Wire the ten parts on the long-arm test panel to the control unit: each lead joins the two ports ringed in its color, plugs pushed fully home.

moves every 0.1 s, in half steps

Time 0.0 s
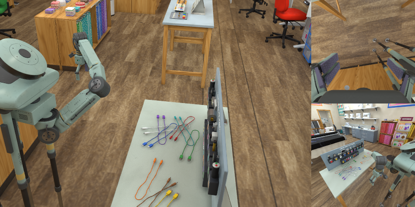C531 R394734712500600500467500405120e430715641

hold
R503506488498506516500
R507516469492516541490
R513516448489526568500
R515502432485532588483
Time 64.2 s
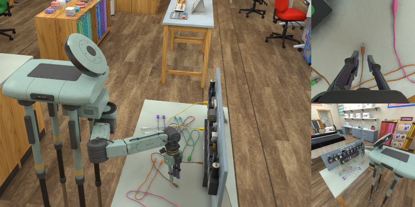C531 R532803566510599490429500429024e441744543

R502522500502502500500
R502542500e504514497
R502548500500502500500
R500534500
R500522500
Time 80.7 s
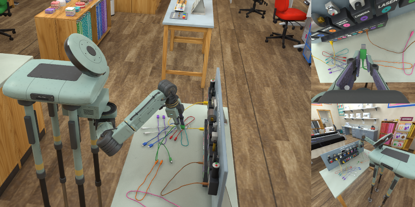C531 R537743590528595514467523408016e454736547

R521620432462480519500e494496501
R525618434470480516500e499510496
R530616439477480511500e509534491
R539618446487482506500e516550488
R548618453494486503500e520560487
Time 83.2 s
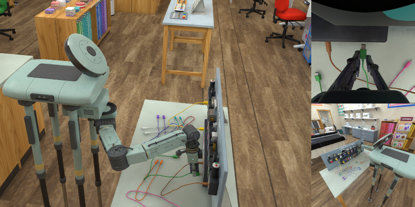C531 R559797568516599498488500401016e464756545

R510500497
R512500496
R512500498
R510500501
R512500498
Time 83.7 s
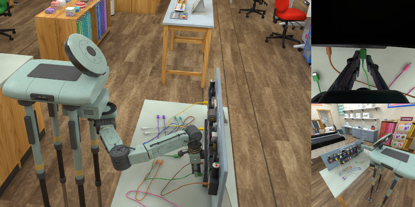C531 R561797568515599498490500401016e467756545

R514500498
R516500498
R516500498
R520500497
R522502497
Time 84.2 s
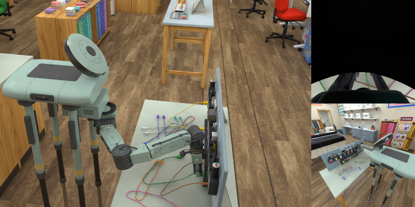C531 R563797568514599499490500401016e469756546

R522502497
R524502497
R528502496
R526502496
R502502500500500500500
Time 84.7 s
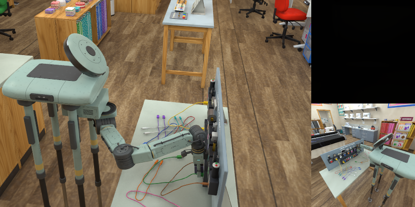C531 R564797568513599499490500401016e471756547

R502502500500500498500
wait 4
R500500500500500500500
hold
hold
hold
R500500500500500500513
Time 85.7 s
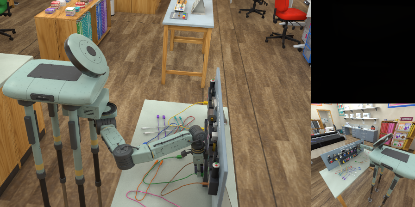C531 R564797568514599499490500401016e471756547

hold
hold
hold
hold
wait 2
R496498501
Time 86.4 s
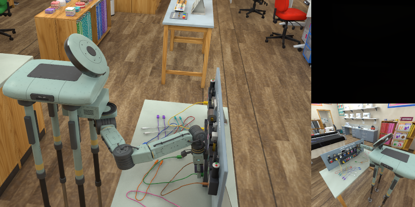C531 R564797568514599499490500401029e471756547

R474482504499500496500
R450458507
R429430510
R417412514e440458490
R416402520500496502500e433426499
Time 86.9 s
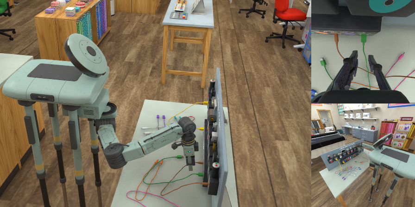C531 R550784570516599498490500401029e459751544

R428402534500490502500e445418510
R449418570500486502500e480436515
R468442603501486504500e515454518
R489470627501486504500e543464522
R502494629501488504500e558472526
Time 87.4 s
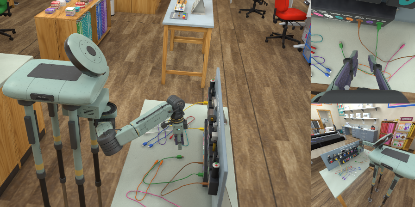C531 R538766590515599499500499400029e456735548

R508522630502486502500e574496524
R508548616502486502500e573516518
R509582592500488502500e562530512
R507606564500488502500e545540504
R506622540502490502500e529552494
